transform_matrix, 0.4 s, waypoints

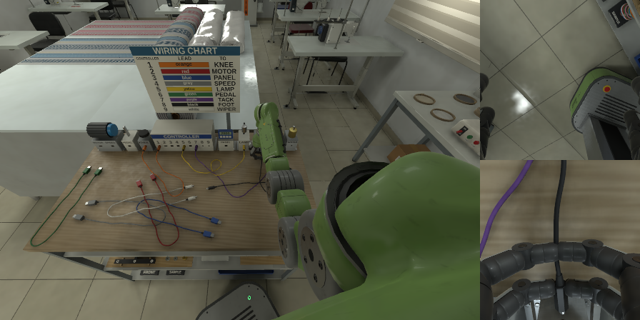R 564 -424 29, 0 0 -100, 51 86 0, 0, tips 18 -6 129, 18 4 129, -18 11 129, -18 -11 129. L 299 499 26, 0 0 -100, 38 -93 0, 126, tips 18 74 147, 18 -74 147, -18 -74 147, -18 74 147. Base. Head -30 50. Camera 100 -39 708, 56 -32 -76, -50 -87 0
right matrix: -0.861 0.508 0.004 0.564 0.508 0.861 0.000 -0.424 -0.003 0.002 -1.000 0.029; gripper: 0.000; thumb: 0.018 -0.006 0.129; index: 0.018 0.004 0.129; middle: -0.018 0.011 0.129; ring: -0.018 -0.011 0.129
left matrix: 0.926 0.378 -0.003 0.299 0.378 -0.926 0.002 0.499 -0.003 -0.003 -1.000 0.026; gripper: 0.126; thumb: 0.018 0.074 0.147; index: 0.018 -0.074 0.147; middle: -0.018 -0.074 0.147; ring: -0.018 0.074 0.147
base: 0.000 0.000 0.000
head: -0.524 0.868

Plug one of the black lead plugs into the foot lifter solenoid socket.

right matrix: -0.850 0.527 0.003 0.575 0.527 0.850 0.000 -0.428 -0.002 0.001 -1.000 0.029; thumb: 0.018 0.009 0.118; index: 0.018 -0.019 0.111; middle: -0.018 -0.012 0.113; ring: -0.018 0.012 0.113
left matrix: 0.926 0.378 -0.003 0.299 0.378 -0.926 0.002 0.499 -0.002 -0.003 -1.000 0.026
